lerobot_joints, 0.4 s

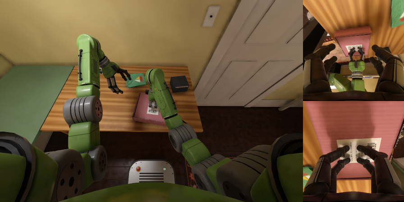R joints -23 5 45 63 119 148 -28, 508 -16 83, 0 0 -100, -99 17 0, 16, tips 18 -16 147, 18 16 146, -18 16 147, -18 -16 147. L joints 9 16 82 9 103 -165 -123, 548 168 227, -16 -44 -88, 94 -33 0, 90, tips 18 53 147, 18 -53 147, -18 -53 146, -18 53 147. Torso joints 711. Base. Head 0 57. Camera 105 1 744, 54 0 -84, 0 -100 0
{"right_j1.pos": -23.1, "right_j2.pos": 4.9, "right_j3.pos": 45.1, "right_j4.pos": 63.1, "right_j5.pos": 119.4, "right_j6.pos": 148.5, "right_j7.pos": -28.0, "right_grip.pos": 13, "right_thumb_x.pos": 18.4, "right_thumb_y.pos": -16.4, "right_thumb_z.pos": 146.9, "right_index_x.pos": 18.4, "right_index_y.pos": 16.0, "right_index_z.pos": 146.5, "right_middle_x.pos": -18.4, "right_middle_y.pos": 16.0, "right_middle_z.pos": 146.5, "right_ring_x.pos": -18.4, "right_ring_y.pos": -16.3, "right_ring_z.pos": 146.9, "left_j1.pos": 9.1, "left_j2.pos": 16.0, "left_j3.pos": 82.3, "left_j4.pos": 9.0, "left_j5.pos": 103.0, "left_j6.pos": -164.9, "left_j7.pos": -122.5, "left_grip.pos": 71, "left_thumb_x.pos": 18.0, "left_thumb_y.pos": 53.1, "left_thumb_z.pos": 147.0, "left_index_x.pos": 18.4, "left_index_y.pos": -52.7, "left_index_z.pos": 146.8, "left_middle_x.pos": -18.4, "left_middle_y.pos": -52.8, "left_middle_z.pos": 146.5, "left_ring_x.pos": -18.4, "left_ring_y.pos": 52.9, "left_ring_z.pos": 146.6, "t1.pos": 711.0, "forward.pos": 0.0, "left.pos": 0.0, "turn_left.pos": 0.0, "pan.pos": 0.0, "tilt.pos": 57.2}

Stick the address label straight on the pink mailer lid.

{"right_j1.pos": -23.0, "right_j2.pos": 5.3, "right_j3.pos": 43.0, "right_j4.pos": 64.1, "right_j5.pos": 121.0, "right_j6.pos": 146.4, "right_j7.pos": -26.4, "right_grip.pos": 13, "right_thumb_x.pos": 18.4, "right_thumb_y.pos": -17.0, "right_thumb_z.pos": 146.9, "right_index_x.pos": 18.4, "right_index_y.pos": 15.8, "right_index_z.pos": 146.2, "right_middle_x.pos": -18.4, "right_middle_y.pos": 15.8, "right_middle_z.pos": 146.3, "right_ring_x.pos": -18.4, "right_ring_y.pos": -16.9, "right_ring_z.pos": 146.9, "left_j1.pos": 9.1, "left_j2.pos": 16.3, "left_j3.pos": 81.9, "left_j4.pos": 9.0, "left_j5.pos": 103.0, "left_j6.pos": -164.8, "left_j7.pos": -122.6, "left_grip.pos": 72, "left_thumb_x.pos": 18.0, "left_thumb_y.pos": 53.3, "left_thumb_z.pos": 147.0, "left_index_x.pos": 18.4, "left_index_y.pos": -53.5, "left_index_z.pos": 146.9, "left_middle_x.pos": -18.4, "left_middle_y.pos": -52.6, "left_middle_z.pos": 146.7, "left_ring_x.pos": -18.4, "left_ring_y.pos": 53.5, "left_ring_z.pos": 146.9, "t1.pos": 711.0, "forward.pos": 0.1, "left.pos": -0.1, "turn_left.pos": 0.0, "pan.pos": 0.1, "tilt.pos": 57.2}
